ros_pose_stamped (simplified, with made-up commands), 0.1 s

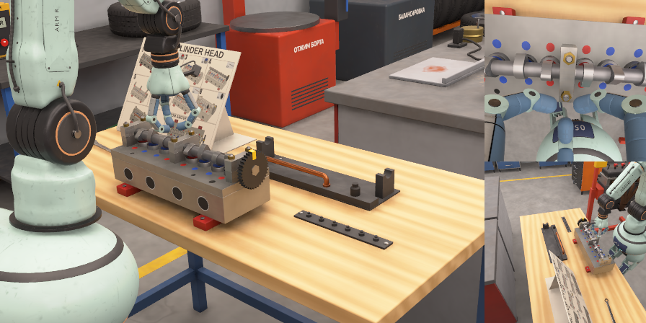R 292 -16 178, 1 1 -100, -64 -77 -1, 22, tips 0 -19 133, 16 10 133, -16 10 132. Base. Camera -793 -885 655, 78 50 -38, 51 -86 -6
pose: {position: {x: 0.2923, y: -0.0163, z: 0.1776}, orientation: {x: -0.941, y: 0.339, z: -0.002, w: 0.004}}
gripper: {position: 0.0215}
thumb: {thumb_x: 0.0000, thumb_y: -0.0191, thumb_z: 0.1325}
index: {index_x: 0.0159, index_y: 0.0097, index_z: 0.1327}
middle: {middle_x: -0.0159, middle_y: 0.0096, middle_z: 0.1325}
base: {forward: 0.0000, left: 0.0000, turn_left: 0.000}

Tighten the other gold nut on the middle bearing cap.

pose: {position: {x: 0.2986, y: -0.0178, z: 0.1815}, orientation: {x: -0.994, y: 0.112, z: -0.001, w: 0.005}}
gripper: {position: 0.0207}
thumb: {thumb_x: 0.0000, thumb_y: -0.0181, thumb_z: 0.1325}
index: {index_x: 0.0156, index_y: 0.0096, index_z: 0.1327}
middle: {middle_x: -0.0165, middle_y: 0.0102, middle_z: 0.1325}
base: {forward: 0.0001, left: 0.0001, turn_left: 0.000}
